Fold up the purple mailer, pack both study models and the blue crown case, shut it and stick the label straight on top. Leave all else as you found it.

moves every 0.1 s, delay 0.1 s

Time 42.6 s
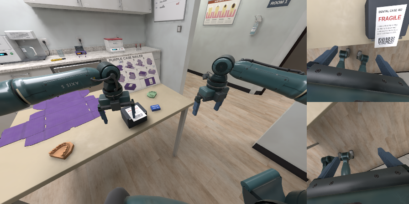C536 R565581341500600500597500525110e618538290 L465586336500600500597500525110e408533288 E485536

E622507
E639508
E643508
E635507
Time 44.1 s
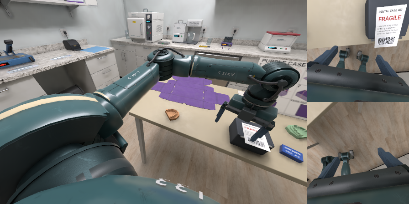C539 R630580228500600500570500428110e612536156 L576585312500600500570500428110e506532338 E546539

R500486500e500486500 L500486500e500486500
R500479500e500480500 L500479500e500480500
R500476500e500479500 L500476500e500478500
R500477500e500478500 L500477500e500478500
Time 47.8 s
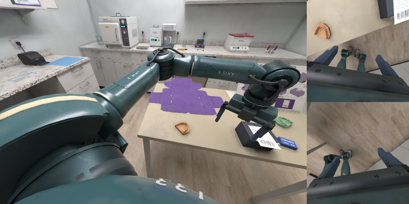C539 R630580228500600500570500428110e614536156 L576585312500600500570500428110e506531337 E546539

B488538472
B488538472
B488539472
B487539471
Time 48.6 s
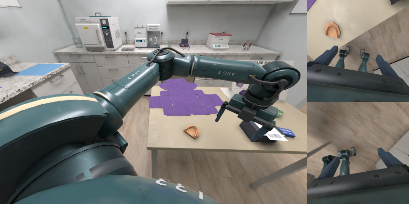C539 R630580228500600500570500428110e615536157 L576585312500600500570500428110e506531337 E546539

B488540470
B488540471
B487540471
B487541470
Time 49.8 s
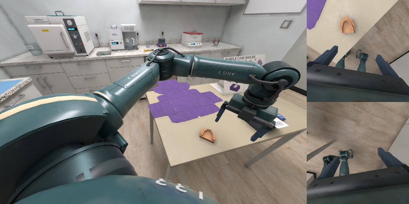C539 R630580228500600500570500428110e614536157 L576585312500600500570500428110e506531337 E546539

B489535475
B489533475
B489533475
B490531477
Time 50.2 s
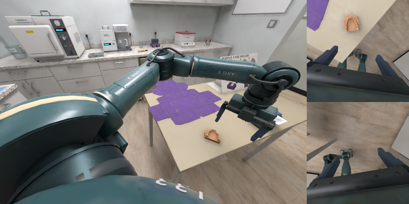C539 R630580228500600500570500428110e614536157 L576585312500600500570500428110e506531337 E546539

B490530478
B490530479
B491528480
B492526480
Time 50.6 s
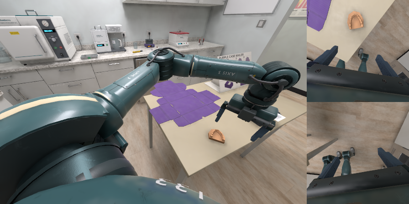C539 R630580228500600500570500428110e614536156 L576585312500600500570500428110e506531337 E546539

B492524482
B492524483
B492522484
B493521484
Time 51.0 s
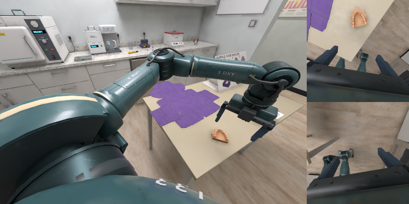C539 R630580228500600500570500428110e614536156 L576585312500600500570500428110e506531337 E546539

B494518486
B495517487
B495516489
B495514490
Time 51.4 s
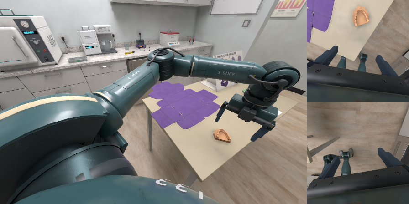C539 R630580228500600500570500428110e613536156 L576585312500600500570500428110e506531337 E546539

B496512491
B496510493
B497508494
B498506495
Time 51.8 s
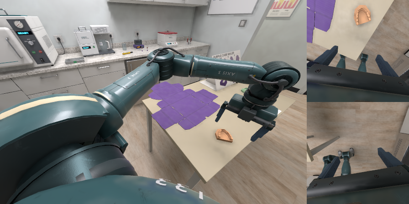C539 R630580228500600500570500428110e612536156 L576585312500600500570500428110e506531337 E546539

B499505496
B499503498
hold
B500501500
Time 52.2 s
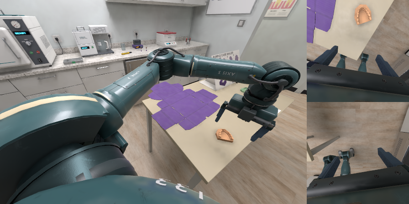C539 R630580228500600500570500428110e612536156 L576585312500600500570500428110e506531337 E546539

B500503500
B501505499
B501506499
B501508499
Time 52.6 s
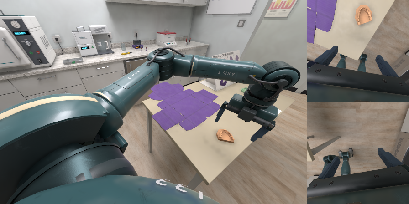C539 R630580228500600500570500428110e612536156 L576585312500600500570500428110e506531337 E546539

B501510499
B502512499
B503513498
B503515498
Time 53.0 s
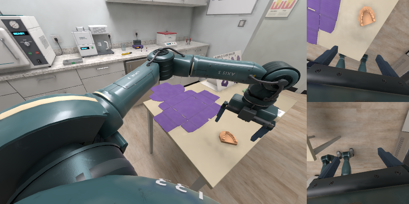C539 R630580228500600500570500428110e612536156 L576585312500600500570500428110e506531337 E546539

B503516498
B503518498
B503520497
B503521497
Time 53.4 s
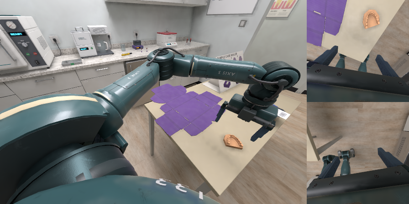C539 R630580228500600500570500428110e613536156 L576585312500600500570500428110e506531337 E546539

B504523497
B504524497
B505525497
B505527497
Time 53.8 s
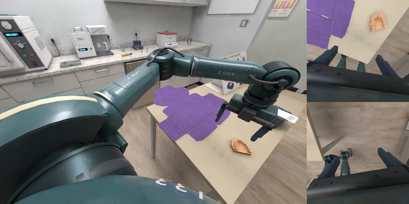C539 R630580228500600500570500428110e613536155 L576585312500600500570500428110e506531336 E546539

B505528497
B505530496
B505531496
B505532496
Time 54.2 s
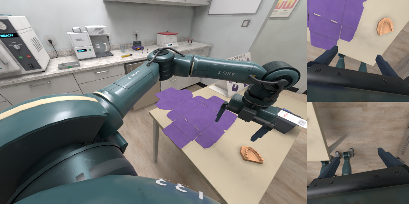C539 R630580228500600500570500428110e613536155 L576585312500600500570500428110e506531336 E546539

B506533496
B506534496
B506535496
B506536496
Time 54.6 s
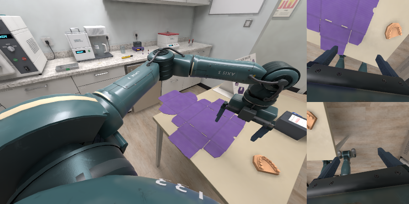C539 R630580228500600500570500428110e613536155 L576585312500600500570500428110e507531336 E546539

B506536495
B507537495
B507538495
B507539495
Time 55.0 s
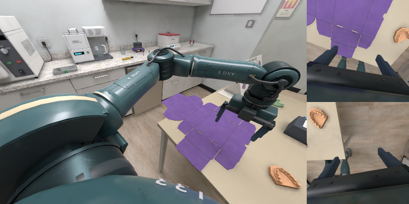C539 R630580228500600500570500428110e613536155 L576585312500600500570500428110e507531336 E546539

B507539495
B506539496
B506539496
B507539495
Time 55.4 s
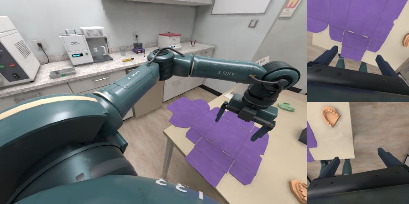C539 R630580228500600500570500428110e613536155 L576585312500600500570500428110e507531336 E546539

B507540495
B507541495
B507540495
B507540495
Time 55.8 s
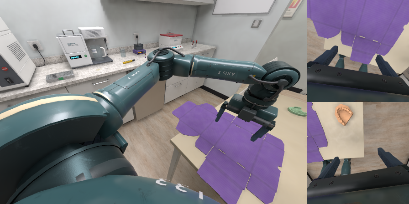C539 R630580228500600500570500428110e613536154 L576585312500600500570500428110e507531336 E546539

B507540495
B507539495
B507540495
B507539495
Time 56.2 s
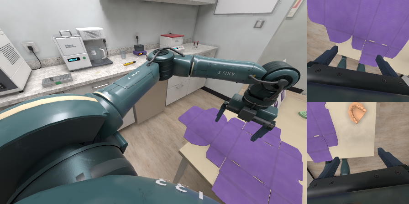C539 R630580228500600500570500428110e613536155 L576585312500600500570500428110e507531336 E546539

B507539495
B507538495
B506537496
B506536496
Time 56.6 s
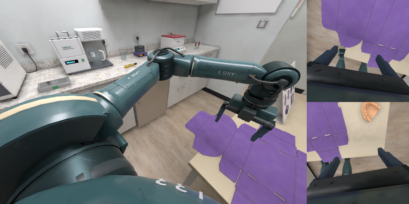C539 R630580228500600500570500428110e613536155 L576585312500600500570500428110e507531336 E546539

B506536495
B506535495
B506534496
B506533496
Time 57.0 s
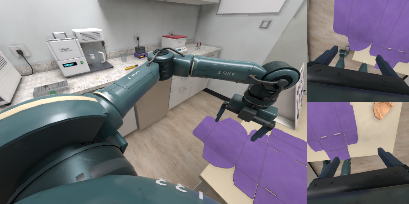C539 R630580228500600500570500428110e613536155 L576585312500600500570500428110e507531336 E546539

B506532496
B505531496
B505529497
B505528497
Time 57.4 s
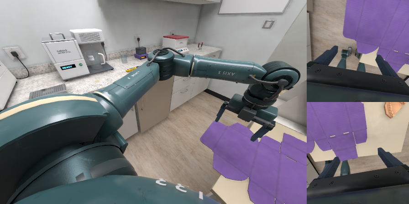C539 R630580228500600500570500428110e613536155 L576585312500600500570500428110e506531336 E546539

B505527497
B504526496
B504524497
L500500499 B504523497
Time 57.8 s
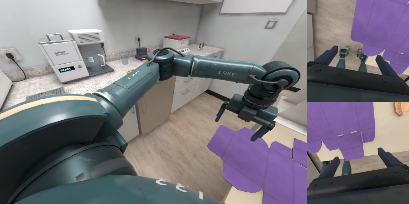C539 R630580228500600500570500428110e613536155 L576585312500600500570500428110e506531336 E546539

B504522497
B503519498
B503517498
B503516498
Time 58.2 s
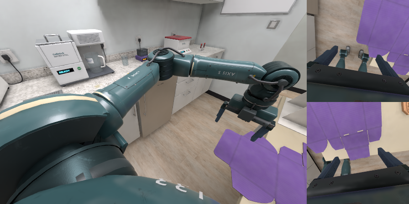C539 R630580228501600500570500428110e613536155 L576585311500600500570500428110e506531337 E546539

B503515498
B502513498
B502512499
B501510499
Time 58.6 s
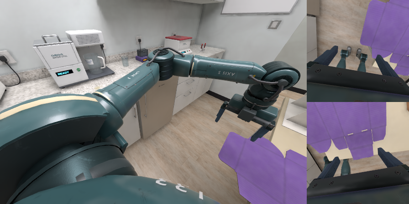C539 R630580228500600500570500428110e612536156 L576585311500600500570500428110e506531337 E546539

B501508499
B501506499
B501504499
hold
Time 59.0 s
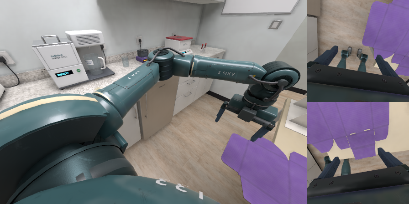C539 R630580228500600500570500428110e612536156 L576585311500600500570500428110e506531337 E546539

hold
hold
hold
B501502497
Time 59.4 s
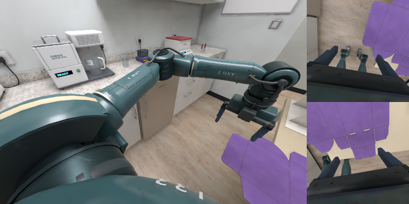C539 R630580228500600500570500428110e612536156 L576585312500600500570500428110e506531338 E546539

B502505491
B504508485
B505510481
B506513476
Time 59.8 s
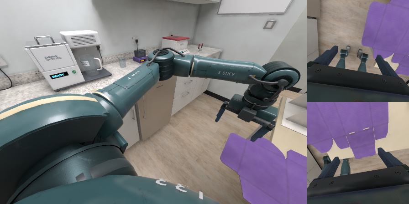C539 R630580228500600500570500428110e613536157 L576585312500600500570500428110e505531337 E546539

B508516471
B510518466
B511520462
B511522457
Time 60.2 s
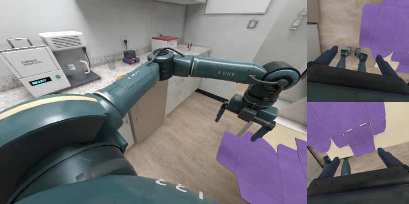C539 R630580228500600500570500428110e613536157 L576585311500600500570500428110e504531336 E546539

B513525452
B514527449
B515528446
B517530441
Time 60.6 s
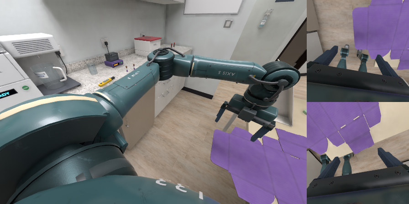C539 R630580228500600500570500428110e614536157 L576585312500600500570500428110e504531336 E546539

B518531439
B518534435
B519535433
B520535432
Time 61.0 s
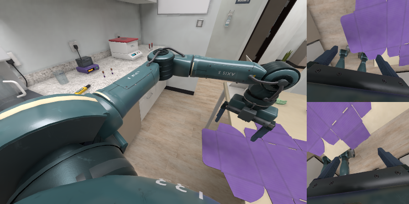C539 R630580228500600500570500428110e614536157 L576585311500600500570500428110e503531336 E546539

B520536430
B520537428
B521537427
B521538427
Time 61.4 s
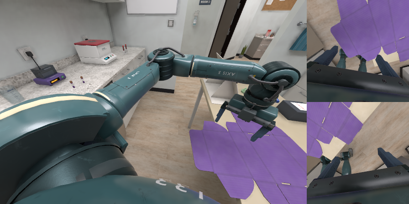C539 R630580228501600500570500428110e615536157 L576585312500600500570500428110e503531336 E546539

B521538427
B521537428
B521537428
B521537428
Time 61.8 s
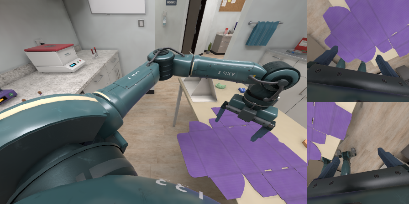C539 R630580228501600500570500428110e615536157 L576585312500600500570500428110e503531336 E546539

B520536430
B519535431
B519534433
B519533436
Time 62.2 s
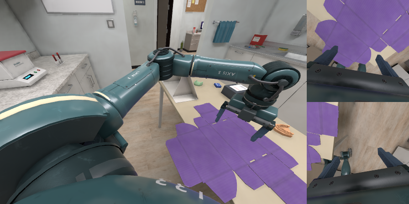C539 R630580228501600500570500428110e614536157 L576585312500600500570500428110e503531336 E546539

B517532440
B516530442
B515528445
B514526449
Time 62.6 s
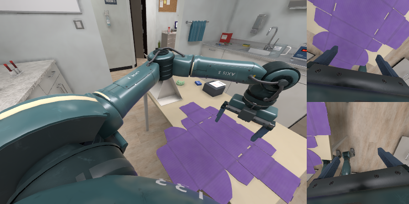C539 R630580228501600500570500428110e614536157 L576585311500600500570500428110e504531336 E546539

B513524454
B511522459
B510520462
B509518467
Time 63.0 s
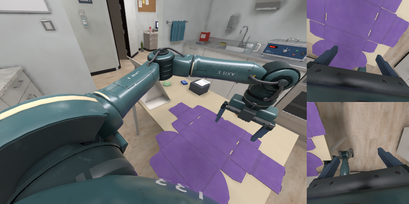C539 R630580228500600500570500428110e613536157 L576585311500600500570500428110e504531336 E546539

B508515471
B506512476
B505510481
B503507487
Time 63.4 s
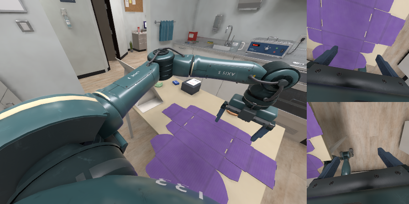C539 R630580228500600500570500428110e613536156 L576585311500600500570500428110e505531337 E546539

B502504492
hold
hold
hold
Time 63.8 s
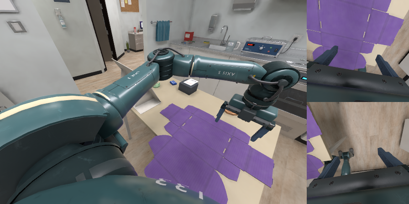C539 R630580228500600500570500428110e612536156 L576585311500600500570500428110e506531338 E546539

hold
E491502
E466507
E432514
E401521
